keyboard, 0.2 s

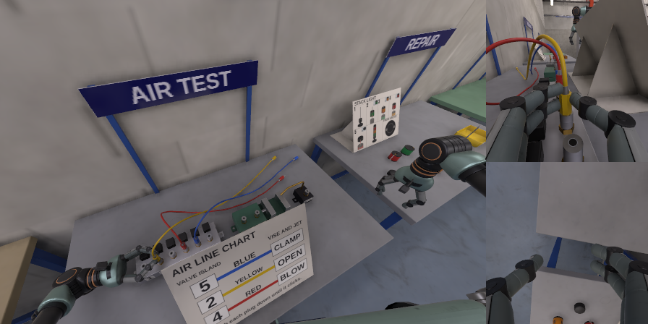R 541 544 344, 7 100 1, -64 3 77, 61, tips 0 -40 146, 12 38 147, -12 38 147. L -300 647 170, 95 -1 30, 30 7 -95, 8, tips 0 11 144, 12 -13 146, -12 -14 147. Base. Camera 739, 0 72 69, 100 0 0

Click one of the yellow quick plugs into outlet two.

R> a11 f22 w11 i1 e6 j1 x21 thumb 0 5 0 index 0 -4 0 middle 0 -4 0 L> a1 r1 z9 thumb 0 29 12 index 0 -24 8 middle 0 -23 8
